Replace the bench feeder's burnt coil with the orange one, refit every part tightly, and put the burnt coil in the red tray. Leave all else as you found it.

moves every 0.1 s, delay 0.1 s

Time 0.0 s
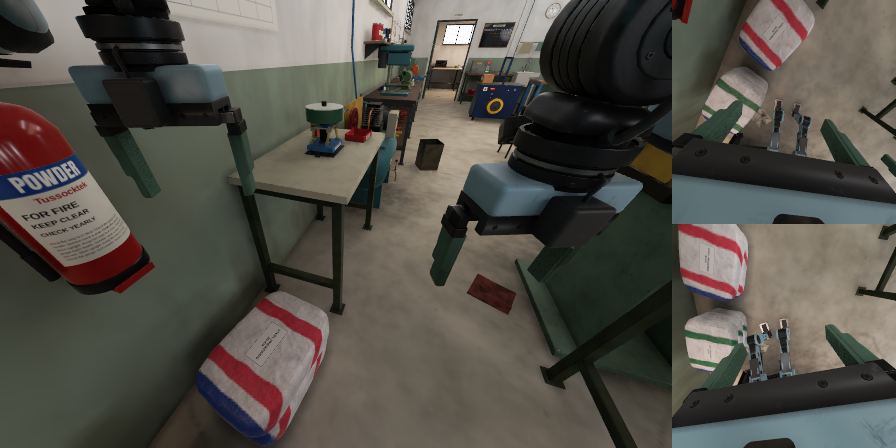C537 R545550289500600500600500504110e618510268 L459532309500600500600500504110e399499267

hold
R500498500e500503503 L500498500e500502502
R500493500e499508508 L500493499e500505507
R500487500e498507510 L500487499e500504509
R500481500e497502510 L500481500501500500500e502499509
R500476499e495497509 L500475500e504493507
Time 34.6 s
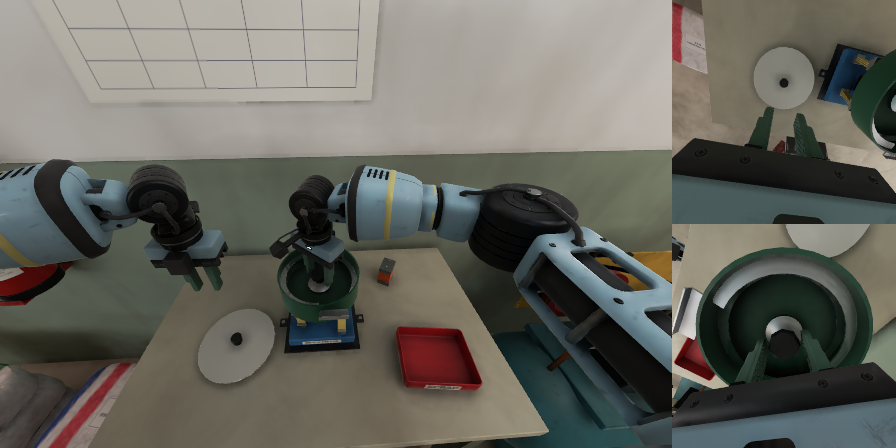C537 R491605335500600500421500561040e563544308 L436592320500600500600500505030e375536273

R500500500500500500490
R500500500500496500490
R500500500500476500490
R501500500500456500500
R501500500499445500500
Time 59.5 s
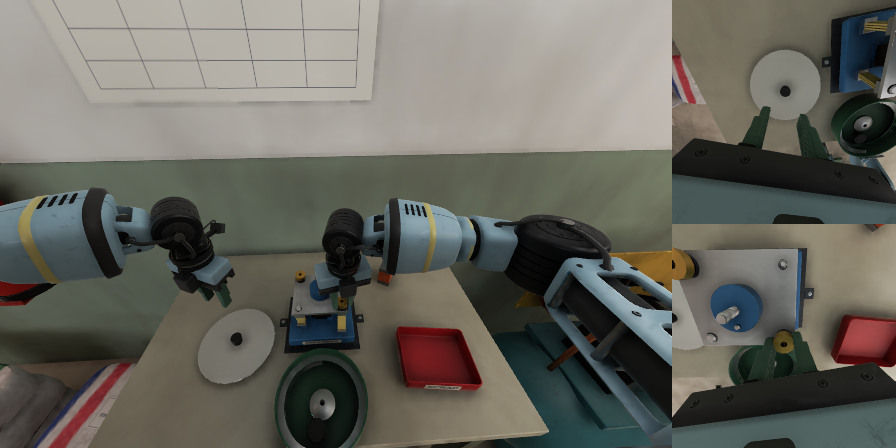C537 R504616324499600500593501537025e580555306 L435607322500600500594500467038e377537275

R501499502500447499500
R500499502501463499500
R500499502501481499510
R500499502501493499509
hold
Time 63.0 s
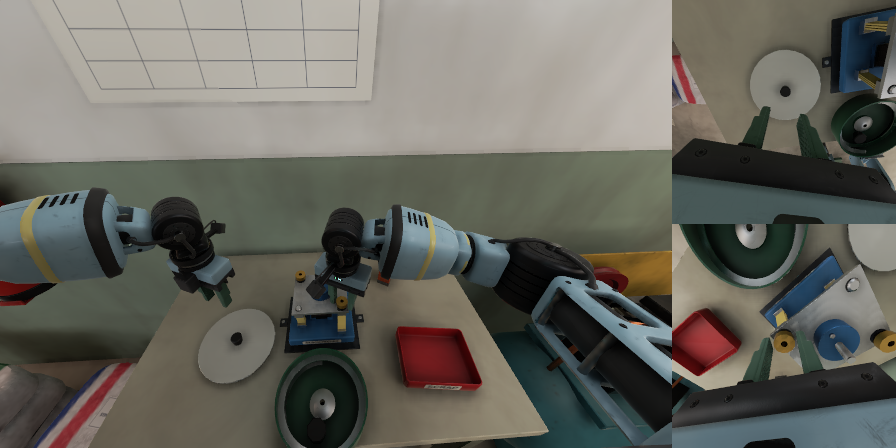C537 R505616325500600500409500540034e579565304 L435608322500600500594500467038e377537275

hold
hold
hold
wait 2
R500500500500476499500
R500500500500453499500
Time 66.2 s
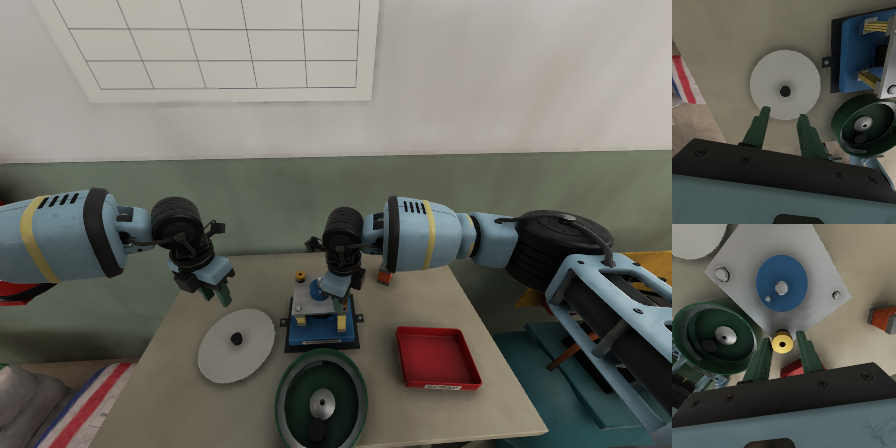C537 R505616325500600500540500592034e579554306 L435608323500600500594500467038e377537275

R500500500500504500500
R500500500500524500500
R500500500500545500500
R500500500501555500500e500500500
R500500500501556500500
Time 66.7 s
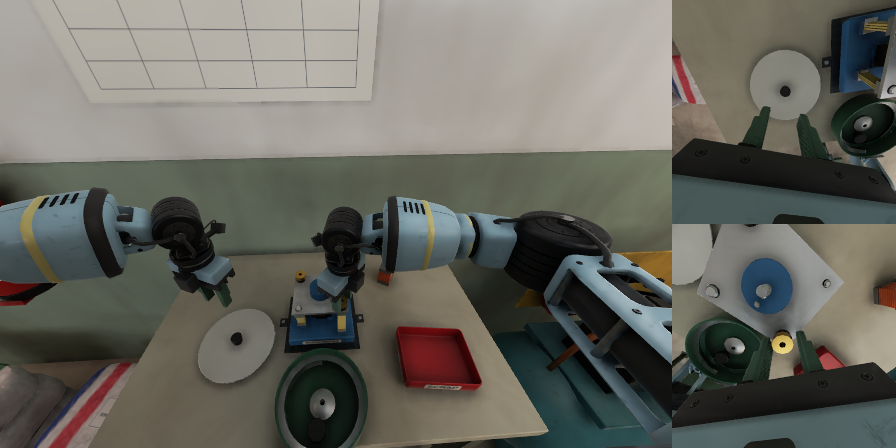C537 R505616325500600500568500573034e579554306 L435608323500600500594500467038e377537275

R500500499501556501500
R500501499500557501500
R500500500500557501500
R500500501501557500500
R500500500501557500500
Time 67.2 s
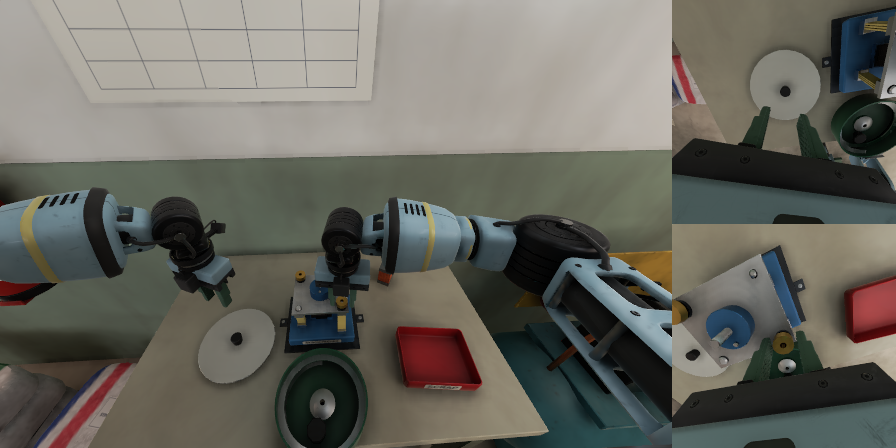C537 R505616325500600500598500479034e579556306 L435608323500600500594500467038e377537275

R499500499500556500500
R500500500500556501500
R500500500501557500500
R500500500501557500500e500501500
R500500500501557500500
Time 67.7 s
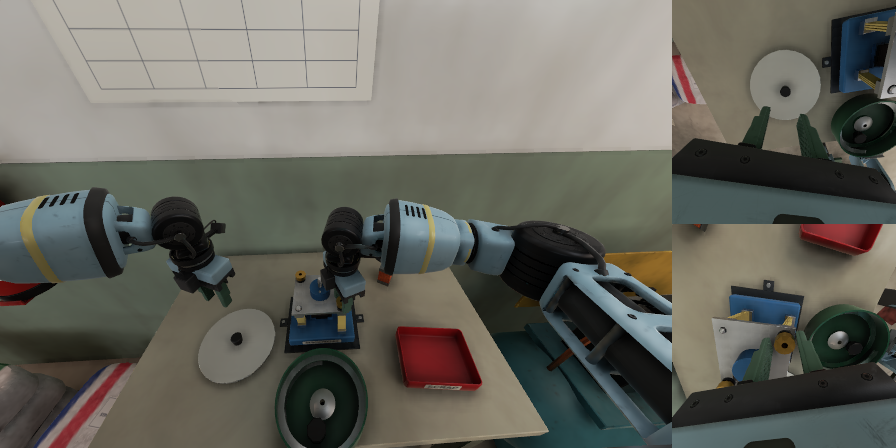C537 R505616325500600500531500405034e579558306 L435608323500600500594500467038e377537275

R500500500500557501500
R500500500500556501500
R500501500500556500500
R500500500501556500500
R500500500501557500500
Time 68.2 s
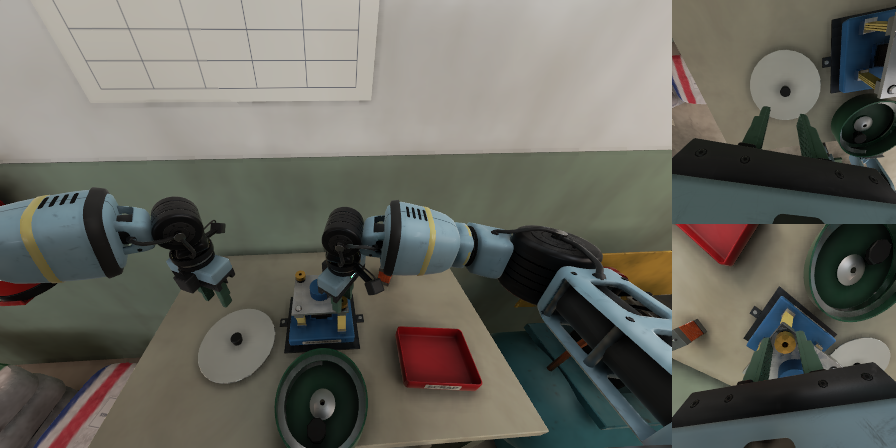C537 R505616325500600499433499426034e579560305 L435607322500600500594500467038e377537275

R500500500500557500500
R500500500500557500500
R500500500501555500500
R500500500501540500500
R500500500500523500500
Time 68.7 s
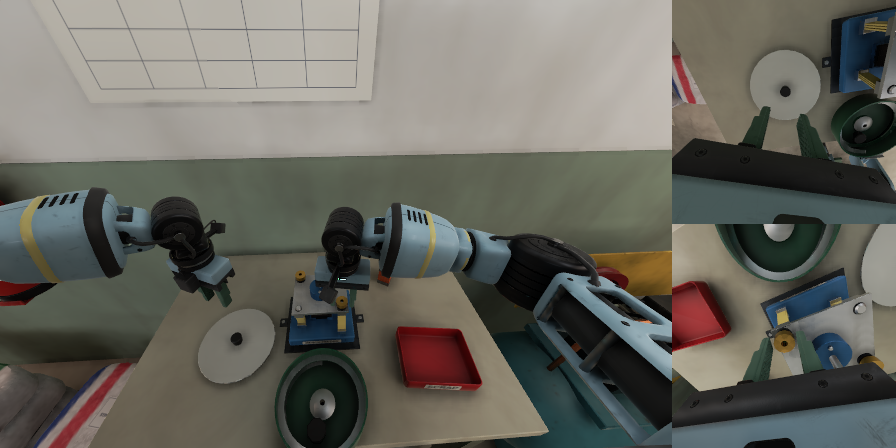C537 R505616325500600500402500520034e579564305 L435607322500600500594500467038e377537275

R500500500500510500500
R500500500500503500500
hold
R500500500500500500466
hold
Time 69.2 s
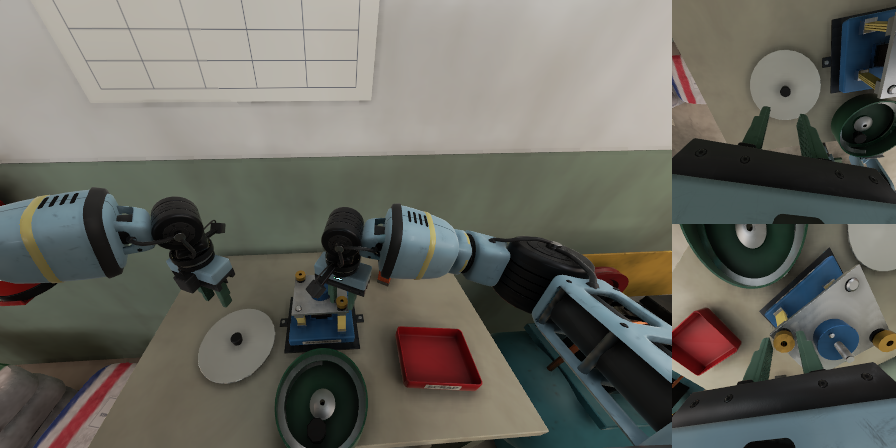C537 R505616325500600500408500540034e579565304 L435607322500600500594500467038e377537275

hold
hold
R500500500500496500500
R500500500500477500500
R500500500499456500500
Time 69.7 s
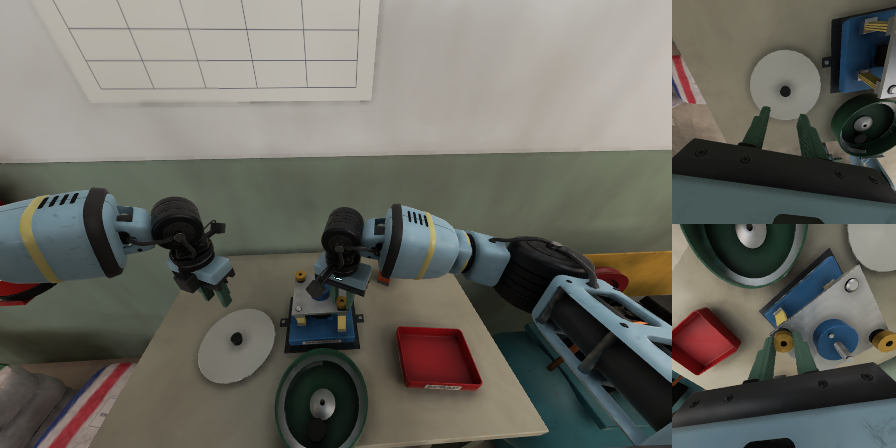C537 R504616325500600500408499538025e579565304 L435607322500600500594500467038e377537275

R501500500499445499500
R501500500499443499500
R501500500499443499500
R501500500500444499500
R502500500500444499500
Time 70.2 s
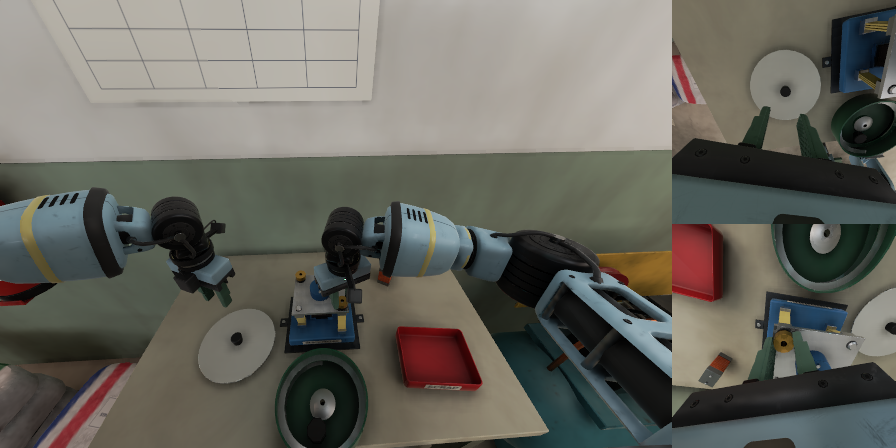C537 R504616325499600500415499448025e579562305 L435607322500600500594500467038e377537275

R502500500500443499500
R502500500500443499500
R502500501500444499500
R502500501500444499500
R502500501500443499500
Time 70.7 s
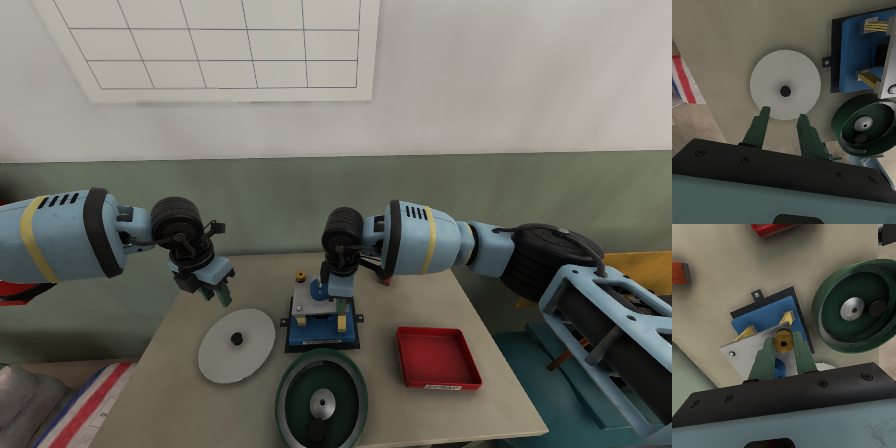C537 R504616325499600500501500400025e579559305 L435607322500600500594500467038e377537275

R502500501500443499500
R502500502500443499500
R502500502500443499500
R502500502500444499500
R502500502501444499500
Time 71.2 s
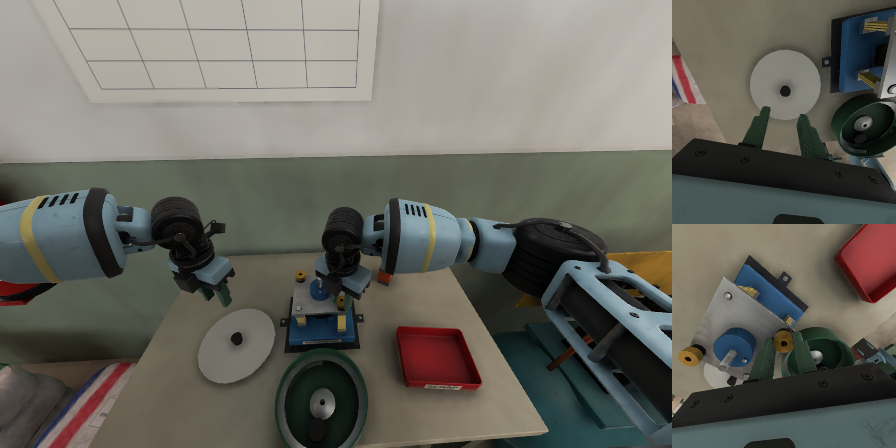C537 R504616324499600499587501452025e579557306 L435607323500600500594500467038e377537275

R501500503501443499500
R501500503500443499500
R501500503501443499500
R501500503501444499500
R500500503500446499500
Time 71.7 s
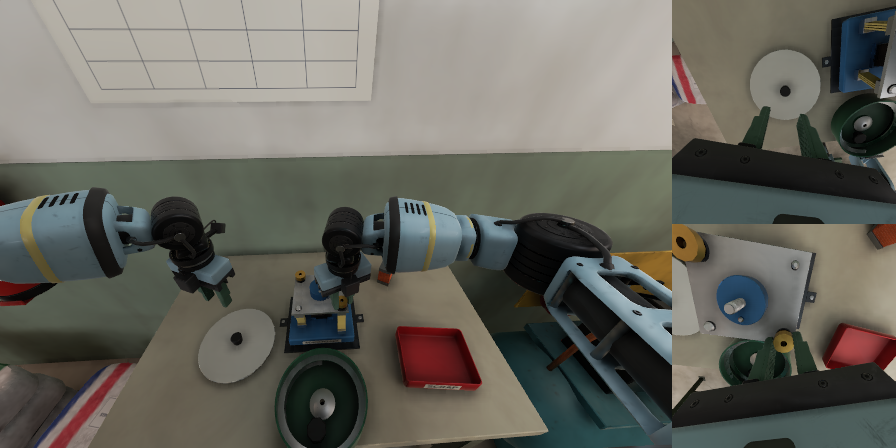C537 R504616324499600500586501551025e579555306 L435607323500600500594500467038e377537275

R500500502501460499500
R500500502501476499510
R500500502501489499509
hold
hold
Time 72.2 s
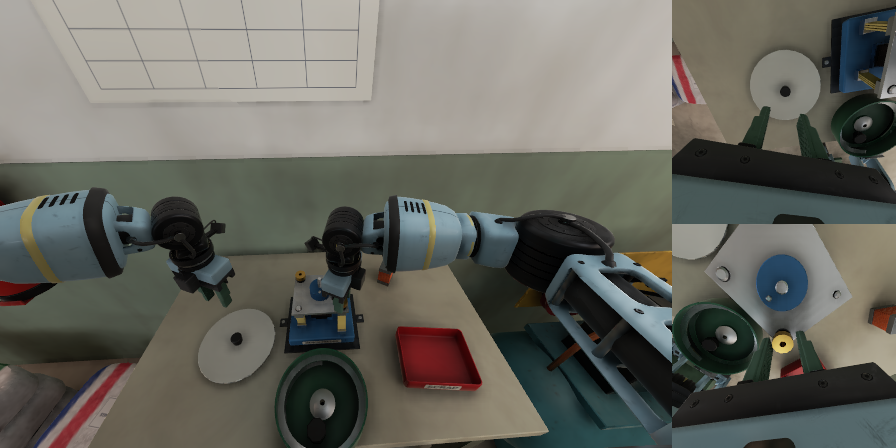C537 R505616325500600500540500592034e579554306 L435607322500600500594500467038e377537275

hold
hold
hold
R500500500500523500500
R500500500500547501500e500499500
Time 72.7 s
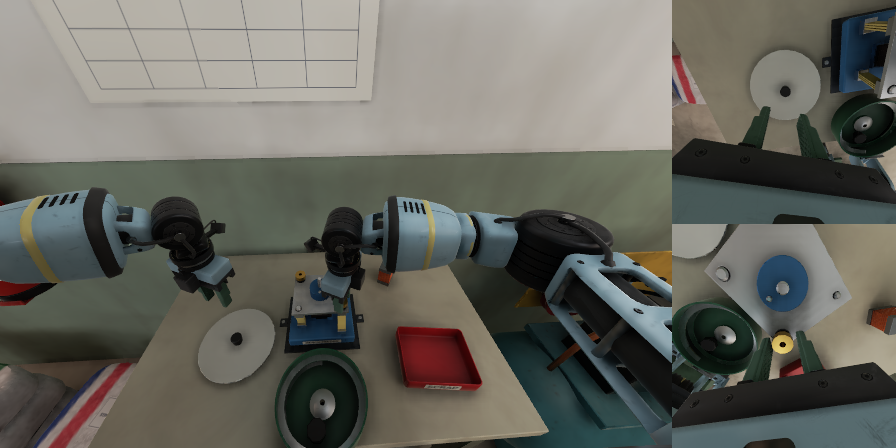C537 R505616325500600501543499590034e579553306 L435607322500600500594500467038e377537275

R500500500500556501500
R500499500500557500500
R500500500500557500500
R500500500501557500500
R500500500501557500500
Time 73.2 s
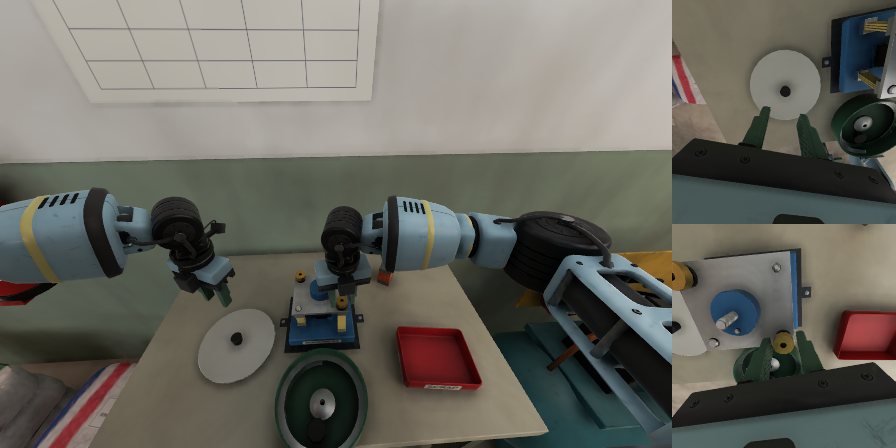C537 R505615325500600500600500510034e579554306 L435608323500600500594500467038e377537275

R500500500501557501500
R500500500501556501500
R500500500500557500500
R500500500500556500500
R500501500500557500500
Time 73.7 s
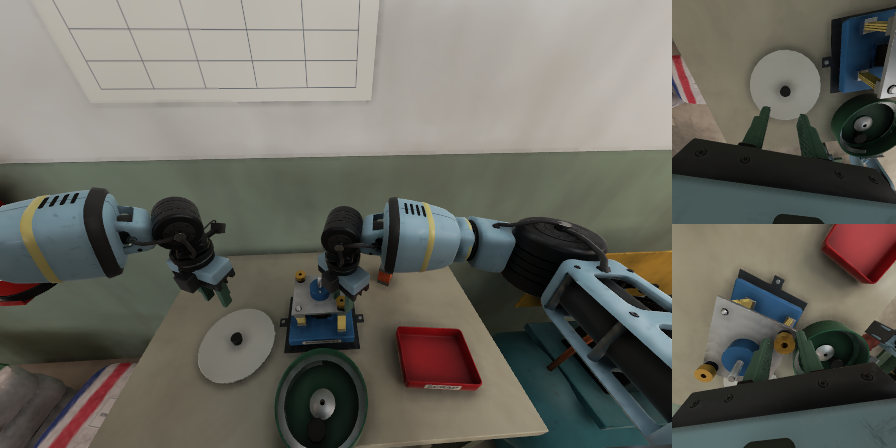C537 R505615325500600500558500419034e579556306 L435607323500600500594500467038e377537275

R500501500501557500500
R500500500501557500500
R500500499501556501500
R500500499501556501500
R500500500500557500500e500502500
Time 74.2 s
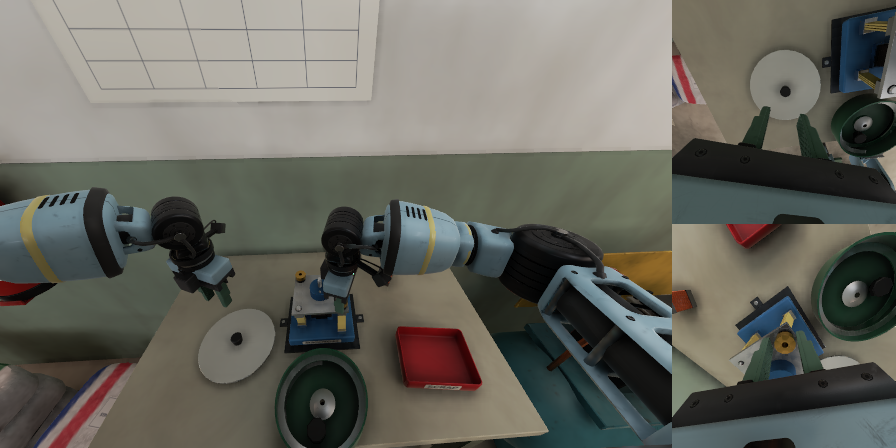C537 R505616325500600500459500409034e579559305 L435608323500600500594500467038e377537275

R500500501500556500500
R500500500501556500500
R500500500501556500500
R500500500500557500500
R500500500500554500500
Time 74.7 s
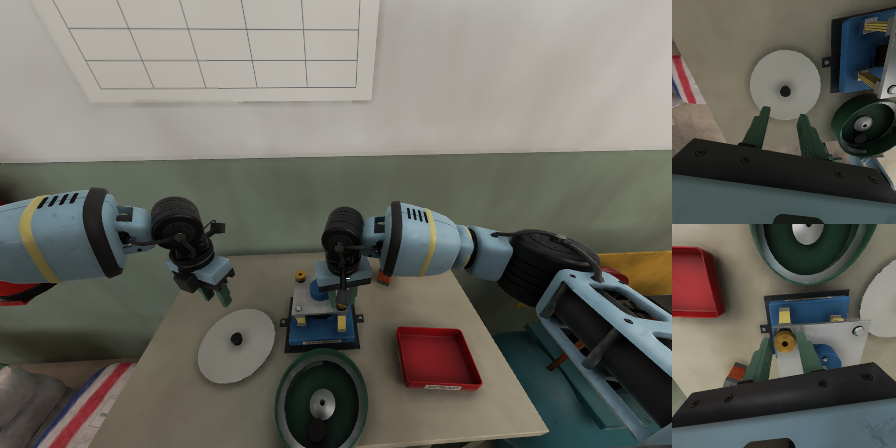C537 R505615325500600500401500489034e579562305 L435607322500600500594500467038e377537275

R500500500501540500500
R500500500501523500500
R500500500500511500500
hold
hold
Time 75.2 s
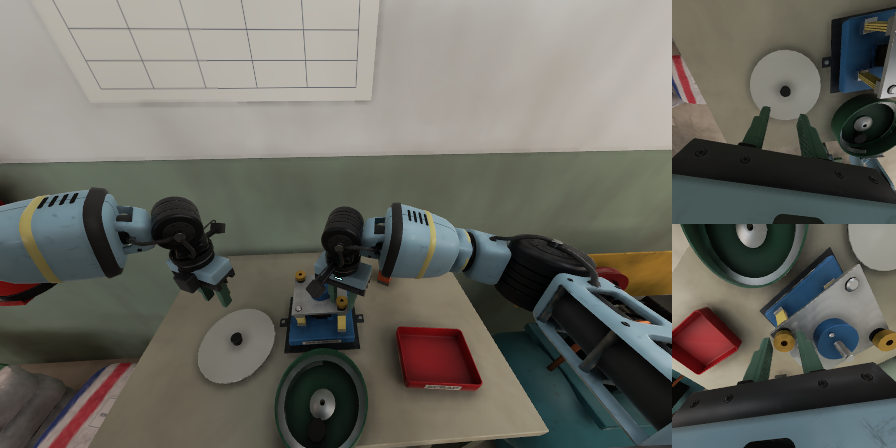C537 R505615325500600500409500541034e579564305 L435607322500600500594500467038e377537275

R500500500500499500466
hold
R500500499500500500500
hold
R500500499500496500500
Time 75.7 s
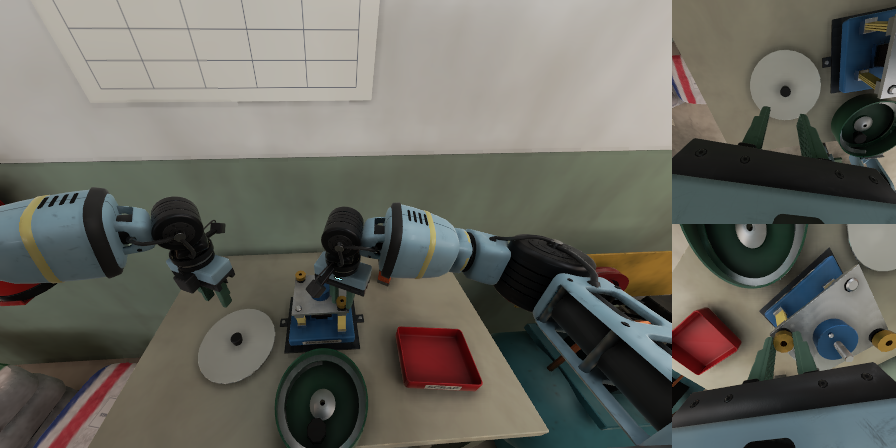C537 R505615325500600500408500540025e579564304 L435607322500600500594500467038e377537275

R500500500500478500500
R500500500499459500500
R500500499499449500500
R501500499499447500500
R501500499499446499500
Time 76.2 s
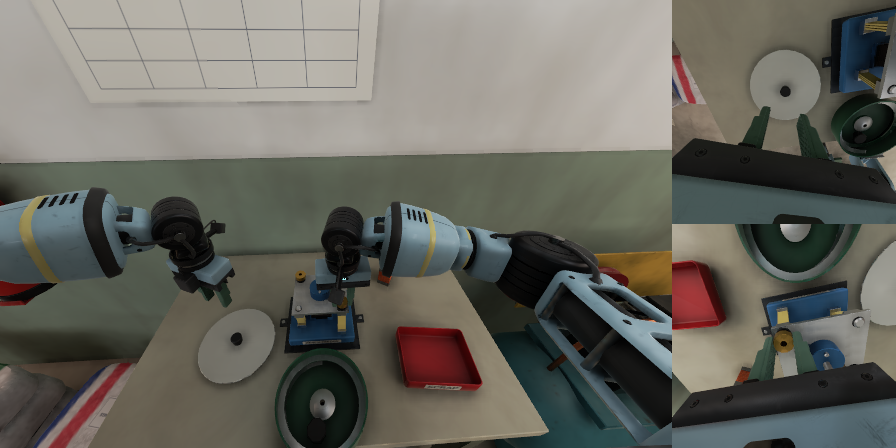C537 R504615325499600500402499481025e579562305 L435607322500600500594500467038e377537275

R501500499499447499500
R501500500499447499500
R502500500499447499500
R502500500499447499500
R502500500499447499500
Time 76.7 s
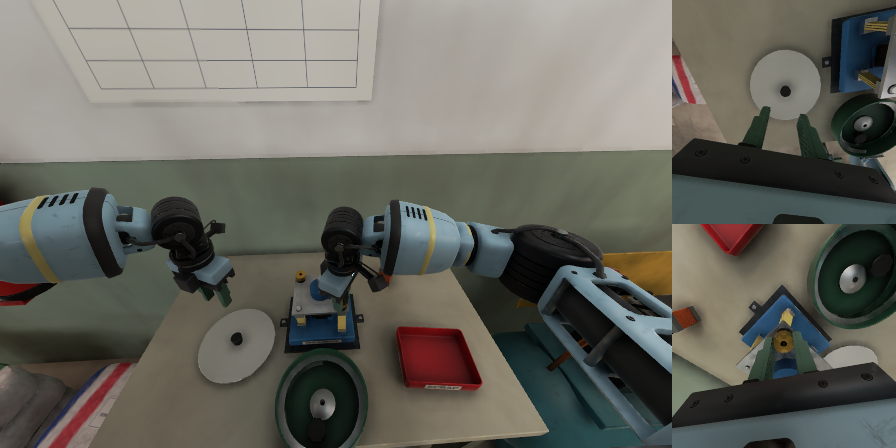C537 R504615325499600500461500408025e579560305 L435607322500600500594500467038e377537275

R502500501499447499500
R502500501500447499500
R502499501500447499500
R502499501500446499500
R502499502500447499500
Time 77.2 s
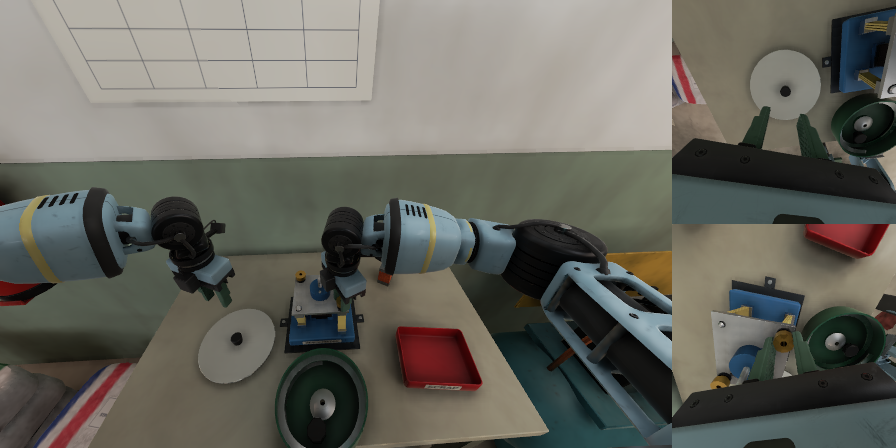C537 R504615324499600500555500416025e580557306 L435607322500600500594500467038e377537275

R502499502500447498500
R502499502500447498500
R502499502500447499500
R501499503500447499500
R501499503500447499500
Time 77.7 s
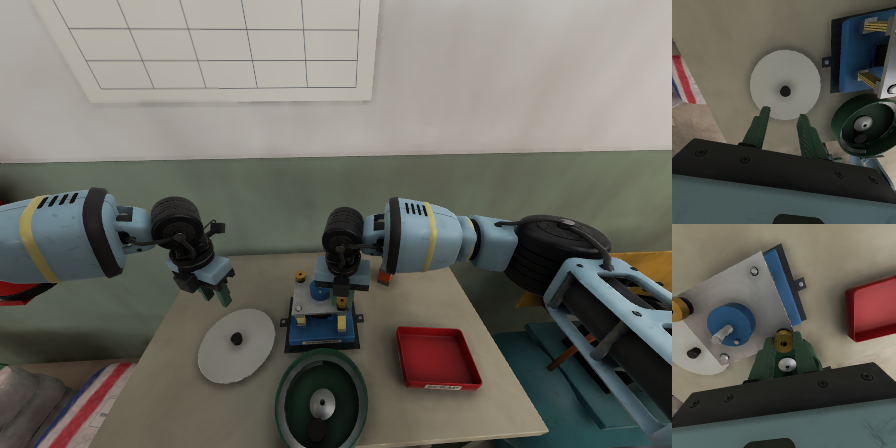C537 R504615324499600500600501499025e580555306 L435607322500600500594500467038e377537275

R501499503500447499500
R501499503500447499500
R500499502500447499500
R500499502501450500500
R500495502501468500500
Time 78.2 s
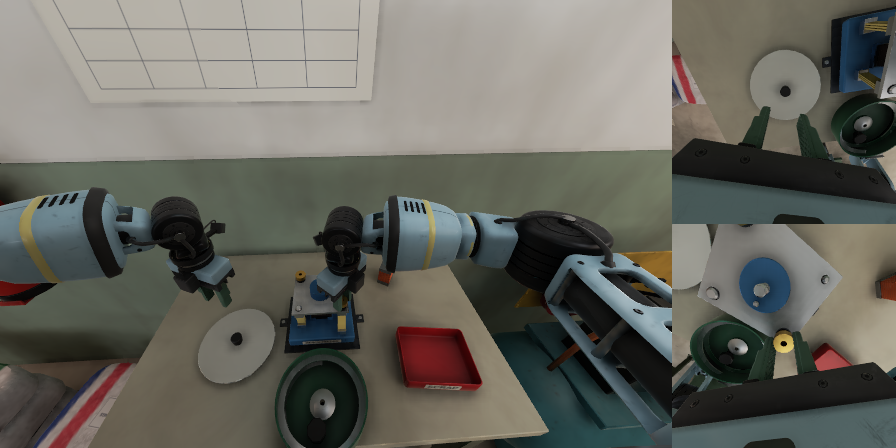C537 R505615324500600499557500582025e579554306 L435607322500600500594500467038e377537275

R500492502
hold
R500497501
hold
hold
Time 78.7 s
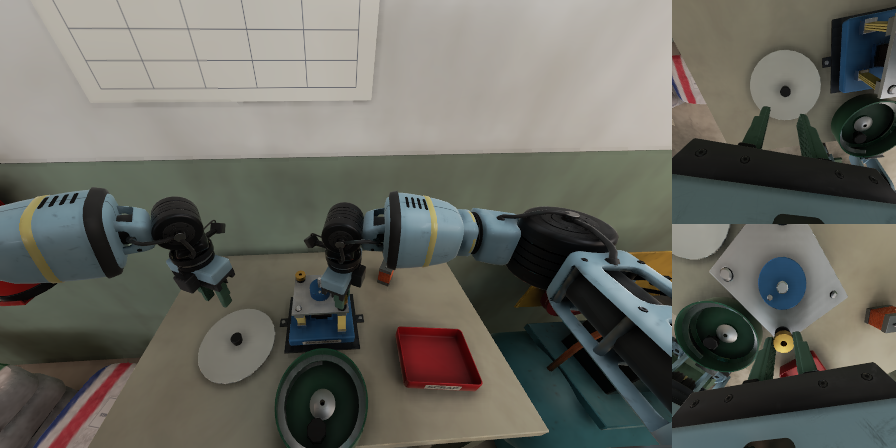C537 R505613325500600500540500592025e579552306 L435607322500600500594500467038e377537275

R499500488500499500500 L511500506
R499500476500498500500e504497499 L524500513
R500502467500498500500e505497499 L537500520
R501503463500498500500 L544500525
R501509460499497500500 L548501527e544499532
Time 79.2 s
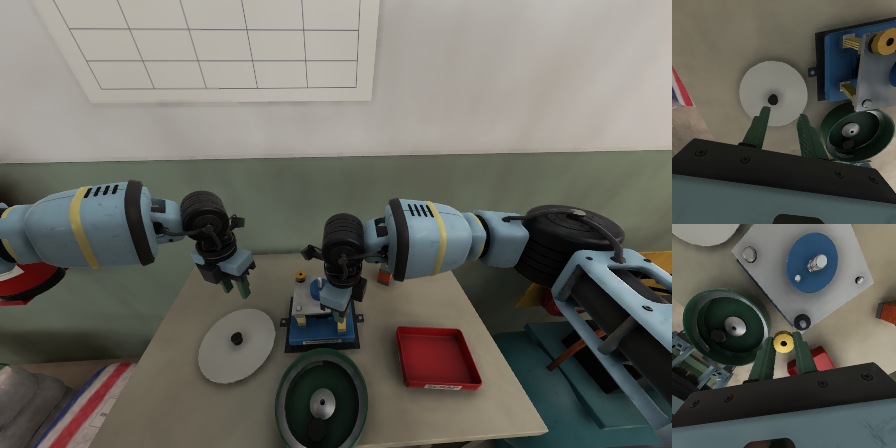C537 R504613314500600501538499593025e581551306 L447608329500600500594500467038e384537282

R500513461499497500500 L548500527e546499529
R501519463500497500500 L548499526
R501522464500497500500 L547500525
R501523466500497500500 L539499522
R501524468500497500500 L529500516
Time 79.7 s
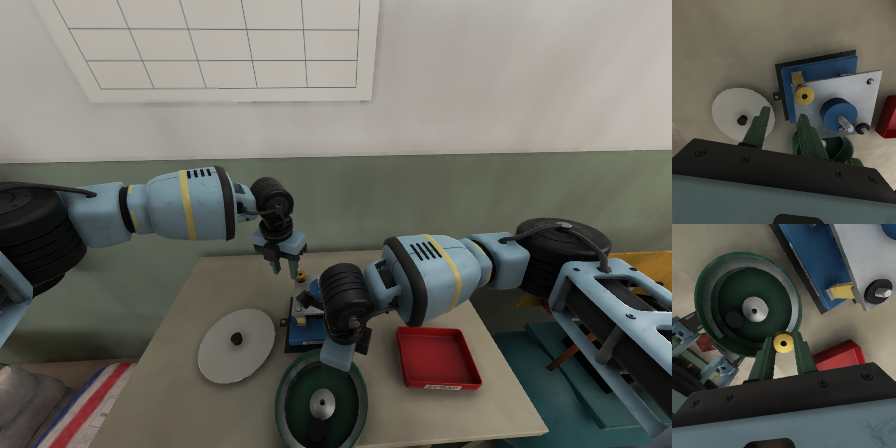C537 R505622294500600501533499594025e581557305 L472607343500600499594500467038e409538297

R501528471499497500500 L515500509
R501532476
R501536485500499500500
R501539493
R500535498 L500500500
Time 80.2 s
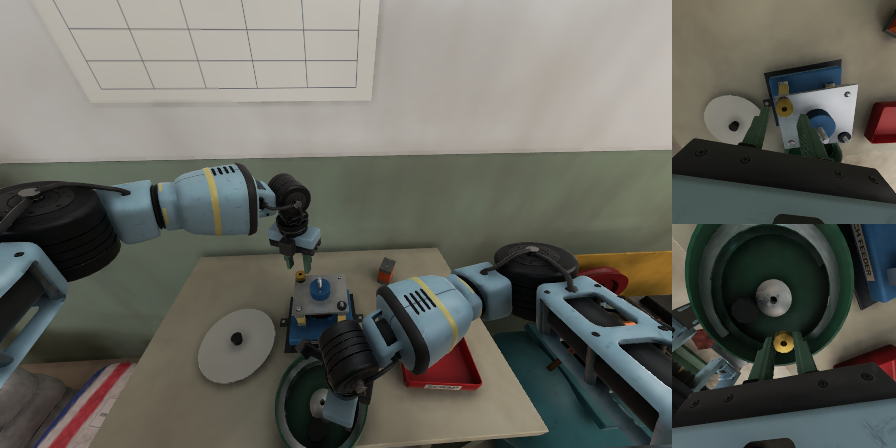C537 R506639282500600500529500596025e578567304 L478607346500600500594500467038e418539300

R500529500
R500520500
R500510500500500500514
R500504500
hold
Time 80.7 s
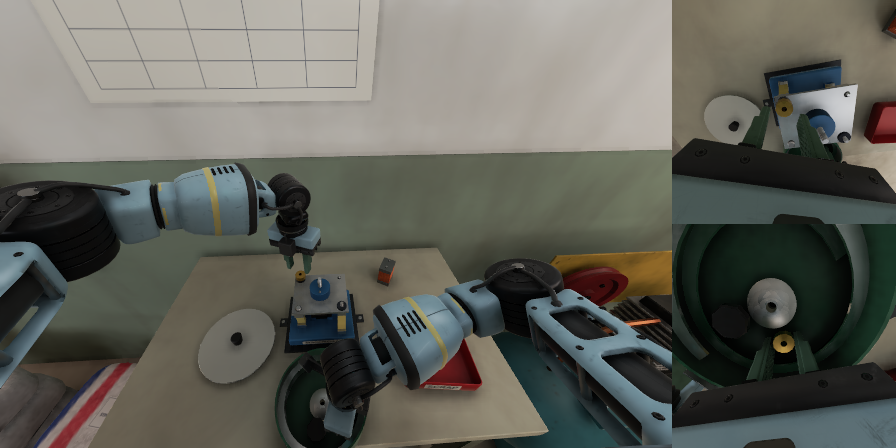C537 R506650282500600500529500596035e577575302 L478607346500600500594500467038e418539300

hold
hold
hold
L500509500
L500517500
L501522500500501500500
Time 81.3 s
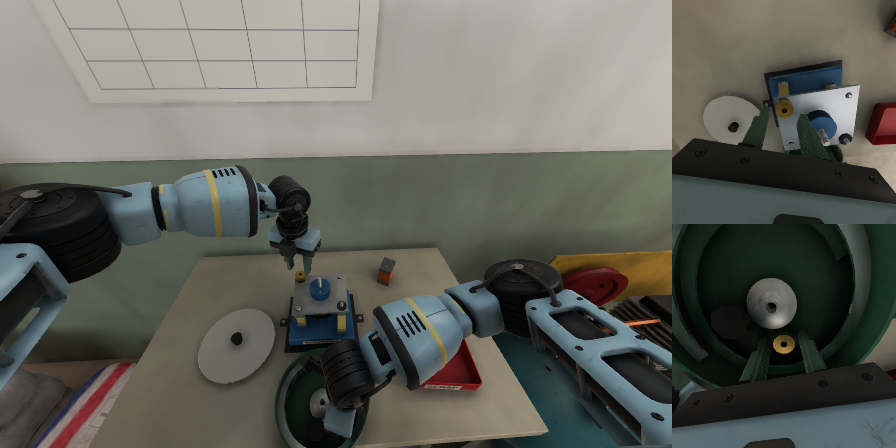C537 R506651282500600500529500596039e577575302 L478610346500600500594500467038e418540300

L501519500500501500461
L500511500
L500504500
hold
R500498500 L500501500501496500500
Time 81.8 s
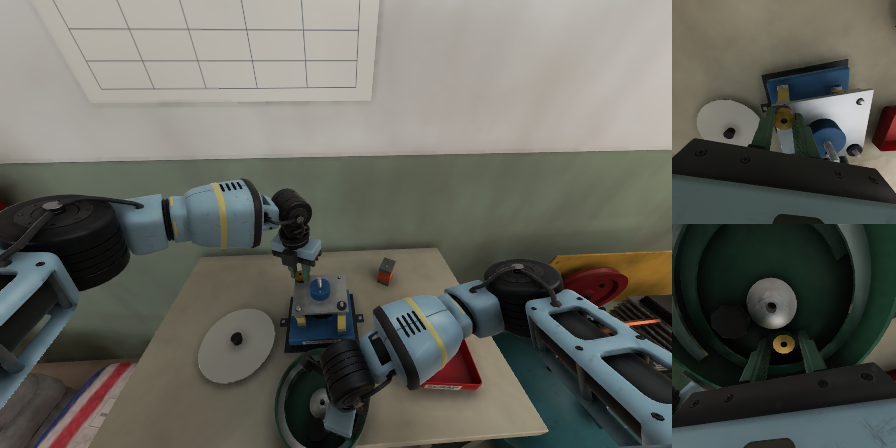C537 R506651282500600500529500596039e577575302 L478616346500600500594500466025e418544300

R500488500 L500501500501477500500
R500475501500501500500 L500500500500457500500e502495500
R502461503500508500500 L500500500500447500500
R506454507500518500531 L500500500500445500500
R512462512500534500500 L500500500500444500500
